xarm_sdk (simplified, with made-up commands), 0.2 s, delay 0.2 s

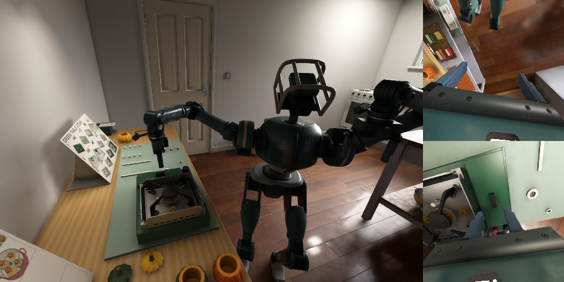R 238 -582 164, -2 4 -100, -87 -50 0, 45. L 309 171 327, 0 0 -100, 0 100 0, 110. Base. Camera 932 -230 618, -90 -15 -42, -18 98 2
right.set_servo_cartesian([238.2, -582.5, 164.0, -180.0, 2.8, -60.0])
right.set_gripper_position(345)
left.set_servo_cartesian([308.6, 170.7, 326.8, -180.0, 0.0, -179.9])
left.set_gripper_position(850)
base.move(0.0, 0.0, 0.0)

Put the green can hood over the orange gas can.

right.set_servo_cartesian([228.4, -559.4, 217.9, -180.1, 2.9, -60.0])
right.set_gripper_position(538)
left.set_servo_cartesian([308.6, 170.8, 326.8, -179.9, 0.0, -179.9])
base.move(-0.2, -0.2, 0.0)
